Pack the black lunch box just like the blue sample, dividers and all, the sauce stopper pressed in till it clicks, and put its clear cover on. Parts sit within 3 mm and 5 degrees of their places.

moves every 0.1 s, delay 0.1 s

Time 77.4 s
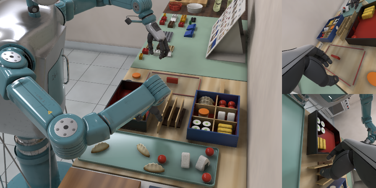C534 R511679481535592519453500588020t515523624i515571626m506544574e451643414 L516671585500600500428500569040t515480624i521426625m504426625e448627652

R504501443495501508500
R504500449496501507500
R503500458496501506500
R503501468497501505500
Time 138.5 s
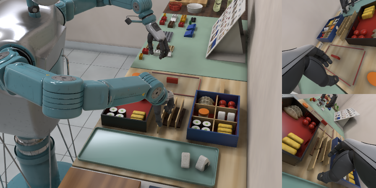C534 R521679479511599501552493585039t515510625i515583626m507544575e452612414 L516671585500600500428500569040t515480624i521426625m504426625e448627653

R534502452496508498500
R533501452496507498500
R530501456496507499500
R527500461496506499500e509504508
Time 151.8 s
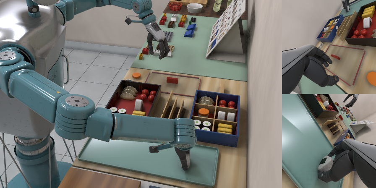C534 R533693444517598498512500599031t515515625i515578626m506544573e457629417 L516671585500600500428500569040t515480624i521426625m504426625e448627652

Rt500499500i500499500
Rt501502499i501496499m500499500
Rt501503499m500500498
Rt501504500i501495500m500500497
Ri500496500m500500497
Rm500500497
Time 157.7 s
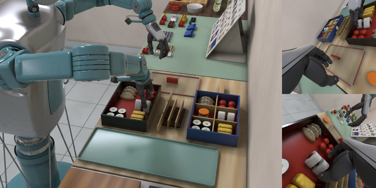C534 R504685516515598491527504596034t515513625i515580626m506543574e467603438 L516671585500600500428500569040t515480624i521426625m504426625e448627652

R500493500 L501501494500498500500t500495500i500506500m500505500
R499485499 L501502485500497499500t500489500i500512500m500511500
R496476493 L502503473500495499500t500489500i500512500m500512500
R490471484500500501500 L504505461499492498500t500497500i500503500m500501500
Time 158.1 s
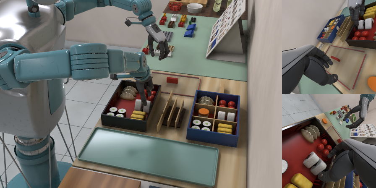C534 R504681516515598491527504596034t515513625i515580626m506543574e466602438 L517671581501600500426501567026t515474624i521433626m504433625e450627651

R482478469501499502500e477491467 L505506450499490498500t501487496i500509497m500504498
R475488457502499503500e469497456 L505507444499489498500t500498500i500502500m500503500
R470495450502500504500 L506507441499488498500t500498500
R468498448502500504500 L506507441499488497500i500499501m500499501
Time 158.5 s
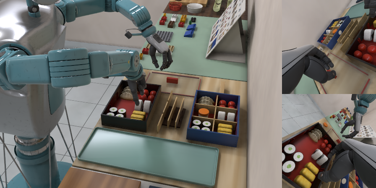C534 R495673501513599493526503596034t515513625i515580626m506543574e456598424 L519674559503600499417503555012t516466623i521440625m504438625e463629641

R468499447502499504500 L505507442498488497500t501488496i499509497m500504498e533507451
R468499447501499505500 L505507443498489497500t500501501i500499500m500501500e529506449
R468498446501499505500e441532461 L505506448499490498500t500497499i500503499m500502499e524506449
R468498447501499504500e438535468 L505506455499491498500t501493498i500505498m500503499e517506453
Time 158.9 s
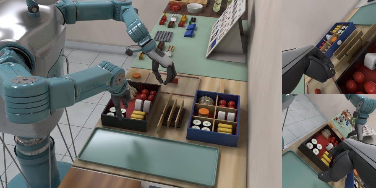C534 R481672479507600496525502597034t515513625i515580626m506543574e435606403 L521677534507600498409507540007t516463623i521442624m504440624e477632620

R470499450501499504500 L504504463499492498500t500503501i500497501m500499501
R473499455501499504500 L502503471499494498500
R478499463501499504500 L501503481499496499500
R483499471 L501502489
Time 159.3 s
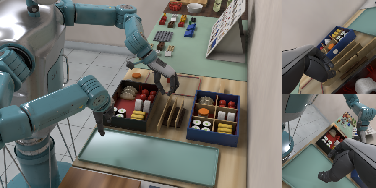C534 R469671459503600499524500597034t515513625i515580626m506543574e410620393 L523679519510600497405510530011t516465624i521440625m504439625e482635602

R489500480500500502500 L501501495500499500500
R493500487
hold
L500500501
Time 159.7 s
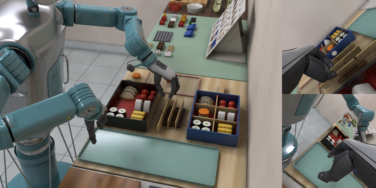C534 R464671451501600500524500597034t515513625i515580626m506543574e400625392 L523679517510600497405510529013t515467624i521439625m504439625e483635598

hold
hold
L500505500
L500510500
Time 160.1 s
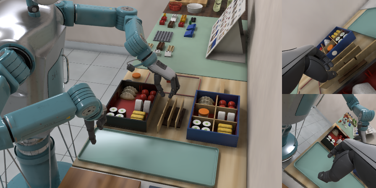C534 R464671451500600500524500597034t515513625i515580626m506543574e400625392 L523679517510599497405510529013t515467624i521439625m504439625e483635599

L500515500
L500517500
L500515500
L500509500
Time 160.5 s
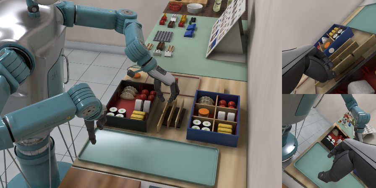C534 R464671451500600499524500597034t515513625i515580626m506543574e400625392 L523686517510600497405510529013t515467624i521439625m504439625e482639599

L500504500
hold
hold
Lt500498500i500503500m500503500
Lt500496500i500505500m500505500
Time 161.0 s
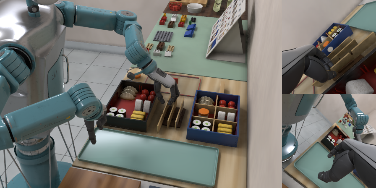C534 R464671451500600499524500597034t515513625i515580626m506543574e400625392 L523687517510599497405510529013t515467624i521439626m504439625e482640598

Li500506500m500505500
Lt500496500i500506500m500506500
Lt500496500i500506500m500506500
Li500505499
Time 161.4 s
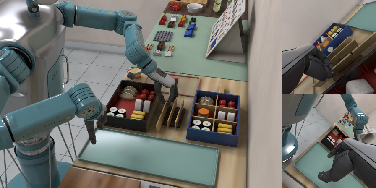C534 R464671451500600499524500597034t515513625i515580626m506543574e400625392 L523687517510599497405510529003t516463624i521445626m504445626e482640599

Lt500498499i500503499m500501499
L500501500t500493497i500504498m500501498
Lt501490497i500505498m500502498
Lt501491497
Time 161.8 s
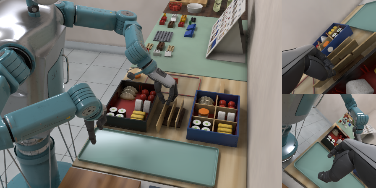C534 R464671451500600499524500597034t515513625i515580626m506543574e400625392 L523687517510599497405510529001t515462624i521447626m504446625e482640599

Li499506498m500503499
hold
Lm500504498
L500499500
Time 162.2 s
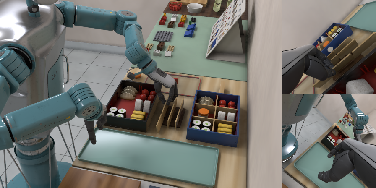C534 R464671451500600499524500597034t515513625i515580626m506543574e400625392 L523687517510599497405510529000t516462624i521447626m504446625e482640599

L500494500
L500487500e502490502
L500478500e503485502
L500471500e503484501
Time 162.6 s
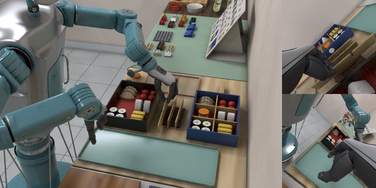C534 R464671451500600499524500597034t515513625i515580626m506543574e400625392 L523684517510599497405510529000t516462624i521447626m504447625e483638599

L499471500e502485501
L496476501e501487502
L488485504e500492506
L477492508500500502500e499496509
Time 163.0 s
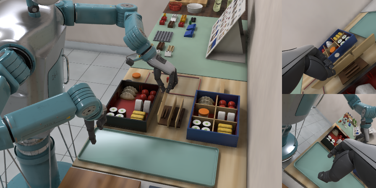C534 R464671451500600500524500597034t515513625i515580626m506543574e400625392 L522673518510599497405510529000t516462624i521447626m504447625e483632599

L465497512501500504500e498498512
L457499514502499506500e497499512
L457500514502499506500e498500509
L461501513502499506500e498500507
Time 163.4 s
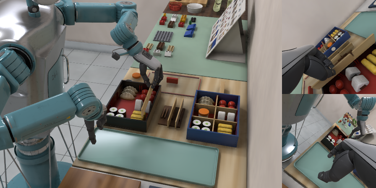C534 R464671451500600500524500597034t515513625i515580626m506543574e400625392 L506671523504600499404504528000t516462624i521447626m504447625e483631604

L469502510501499505500t500492497i500507497m501502499e499500505
L477502508501499504500
L486505505
L495506501
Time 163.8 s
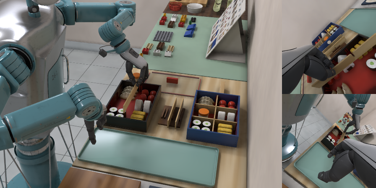C534 R464671451500600499524500597034t515513625i515580626m506543574e400625392 L494672527498600500404498527000t515462624i521447625m505446625e482631606

L499505500
hold
hold
hold
L500500499499499498500
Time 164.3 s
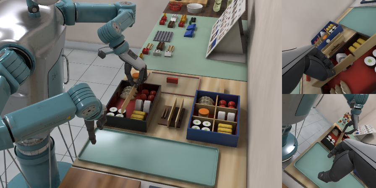C534 R464671451500600499524500597034t515513625i515580626m506543574e400625392 L493674528498600501404498527000t515462624i521447625m505446625e482632606

L499501499498498496500
L499502500498498496500
L500501500499498496500
L500501500
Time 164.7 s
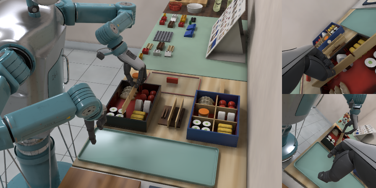C534 R464671451500600499524500597034t515513625i515580626m506543574e400625392 L493674527502600498403502525000t515462624i521447625m505446625e482633606

L500501500500499499500
L500500500
hold
hold
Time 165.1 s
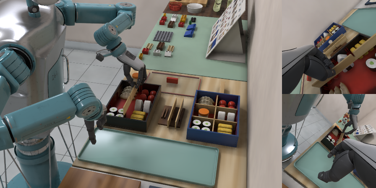C534 R464671451500600499524500597034t515513625i515580626m506543574e400625392 L493674527504600498403505523000t515462624i521447625m505446625e482633606

hold
L500501500499501499500
L500502501
L500504501t501491498
L500506500
